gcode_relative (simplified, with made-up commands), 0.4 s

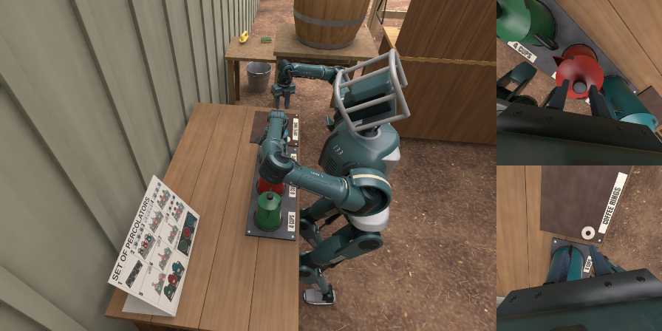R 331 -428 223, 0 0 -100, -90 -45 0, 38. L 348 -61 207, 0 0 -100, 48 -88 0, 38. Base. Camera 347 860 1103, 8 -69 -72, -99 -12 0

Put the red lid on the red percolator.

T2 G91 G1 X-3.3 Y79.3 Z20.4 A-0.1 B-0.1 C0.0 S82.7
